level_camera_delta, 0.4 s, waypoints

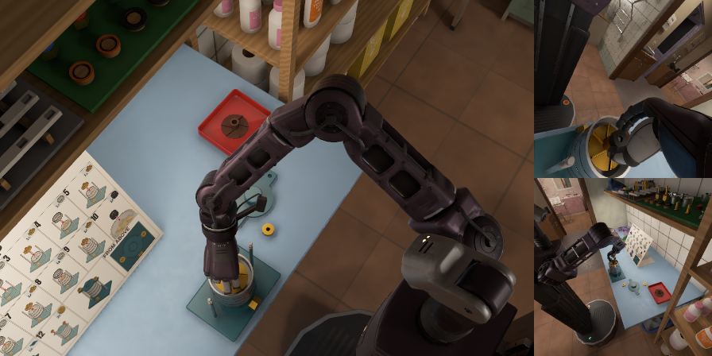R -63 1140 306, 0 100 0, 6 0 -100, 30, tips 13 18 105, 20 60 106, 6 61 106, -8 34 55, -18 33 49. Base. Camera 1305, 1 91 41, 100 -1 0

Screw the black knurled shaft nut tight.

R499501501500465500499t500501500i500499500m500500500r500500501l500500500 B500500500
